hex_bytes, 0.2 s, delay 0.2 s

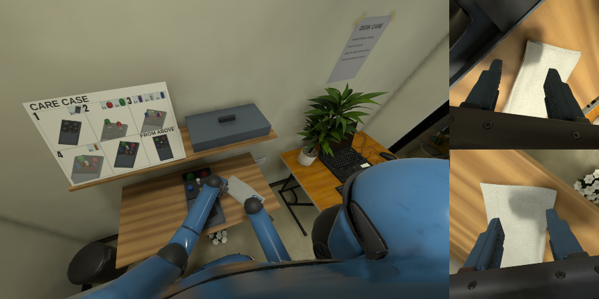R 158 842 313, 18 92 36, -46 40 -79, 54. L -9 845 413, 18 93 33, 47 -37 80, 54. Base. Camera 905, 0 76 64, 100 0 0

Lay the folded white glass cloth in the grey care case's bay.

7AE6CA85F6FD6D159962575A7AF7D087B7ED56D62C800800800
